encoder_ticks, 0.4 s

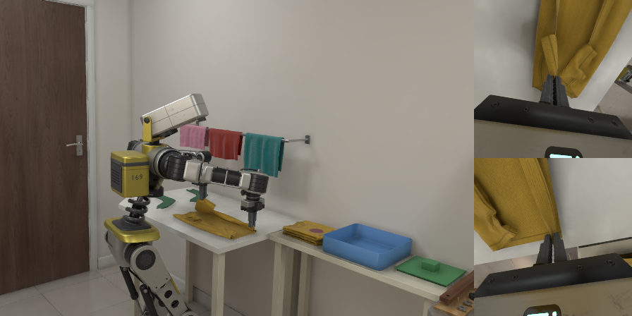R joints 79 35 -94 93 80 -80 -40, 462 -146 41, 0 0 -100, 99 16 0, 6. L joints 75 47 -80 119 81 -94 -10, 375 163 106, 0 0 -100, -99 -16 0, 3. Torso joints 396. Base. Camera -672 -1644 649, 56 81 -16, 83 -56 4
2948,2451,979,3110,2963,1134,1590,6,2906,2584,1134,3400,2966,979,1934,3,396,0,0,2048

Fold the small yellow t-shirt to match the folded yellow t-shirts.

2940,2462,974,3137,2952,1137,1606,7,2860,2599,1110,3479,2921,1001,2000,1,396,0,0,2048
